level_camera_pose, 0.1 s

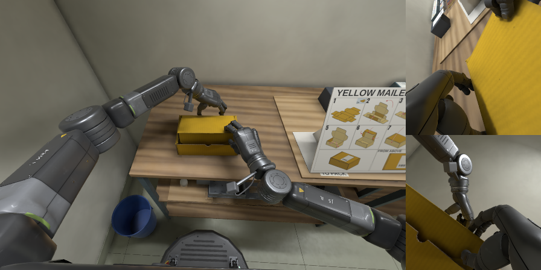R 95 468 363, -26 63 73, -21 -77 60, 30, tips 16 27 124, 23 73 125, 6 71 125, -10 41 60, -22 40 55. L 32 514 516, -1 98 18, -100 0 -7, 74, tips 15 -2 124, 24 -91 125, 7 -91 125, -10 -40 66, -21 -40 60. Base. Head 2 50. Camera 1401, 0 79 62, 100 0 0
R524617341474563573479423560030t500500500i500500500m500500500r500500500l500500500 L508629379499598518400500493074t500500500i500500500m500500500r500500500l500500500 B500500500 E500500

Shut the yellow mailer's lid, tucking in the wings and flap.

R524617341477570568479429567028t500500499i500498500m500499500r500500501l501500500 L508629379499598518400500492074l500500499
